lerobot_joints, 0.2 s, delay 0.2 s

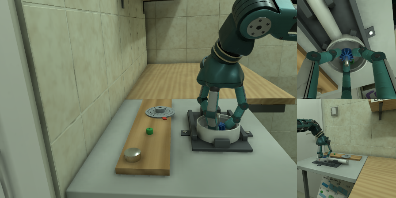R joints -21 -5 102 -35 -79 -117, 385 51 838, 0 0 -100, -75 66 0, 28, tips 0 -22 152, 19 11 151, -19 11 151. Torso joints 778. Base. Camera 358 556 1064, 34 -89 -31, -94 -35 -4
{"j1.pos": -21.2, "j2.pos": -4.7, "j3.pos": 102.4, "j4.pos": -35.3, "j5.pos": -79.0, "j6.pos": -116.6, "grip.pos": 19, "thumb_x.pos": 0.0, "thumb_y.pos": -22.1, "thumb_z.pos": 151.7, "index_x.pos": 19.4, "index_y.pos": 11.2, "index_z.pos": 151.3, "middle_x.pos": -19.4, "middle_y.pos": 11.2, "middle_z.pos": 151.2, "t1.pos": 777.9, "forward.pos": 0.0, "left.pos": 0.0, "turn_left.pos": 0.0}

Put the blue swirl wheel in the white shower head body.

{"j1.pos": -21.2, "j2.pos": -4.8, "j3.pos": 102.5, "j4.pos": -35.4, "j5.pos": -79.1, "j6.pos": -116.6, "grip.pos": 21, "thumb_x.pos": 0.0, "thumb_y.pos": -24.2, "thumb_z.pos": 151.8, "index_x.pos": 20.7, "index_y.pos": 12.4, "index_z.pos": 151.4, "middle_x.pos": -20.7, "middle_y.pos": 12.4, "middle_z.pos": 151.3, "t1.pos": 777.8, "forward.pos": 0.0, "left.pos": 0.0, "turn_left.pos": 0.0}
